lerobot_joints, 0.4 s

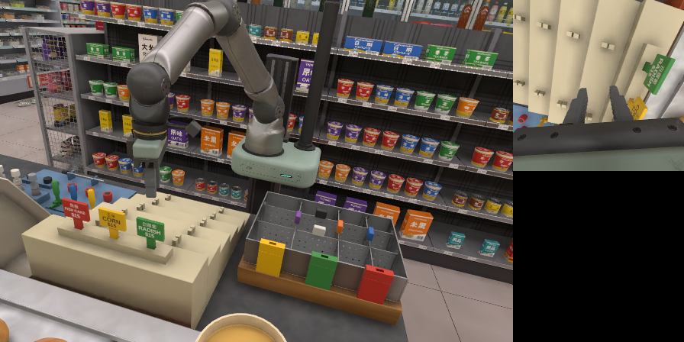R joints 30 38 26 83 -18 63 69, 610 -126 196, 0 0 -100, 93 36 0, 32. Torso joints 569. Base. Camera 1139 206 548, -88 -18 -43, -25 96 11
{"j1.pos": 29.7, "j2.pos": 37.7, "j3.pos": 26.3, "j4.pos": 83.2, "j5.pos": -17.6, "j6.pos": 63.5, "j7.pos": 69.0, "grip.pos": 29, "t1.pos": 569.0, "forward.pos": 0.0, "left.pos": 0.0, "turn_left.pos": 0.0}

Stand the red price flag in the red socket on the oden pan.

{"j1.pos": 29.3, "j2.pos": 47.9, "j3.pos": 22.9, "j4.pos": 61.2, "j5.pos": -17.8, "j6.pos": 74.3, "j7.pos": 76.9, "grip.pos": 29, "t1.pos": 569.7, "forward.pos": 0.0, "left.pos": -0.1, "turn_left.pos": 0.0}
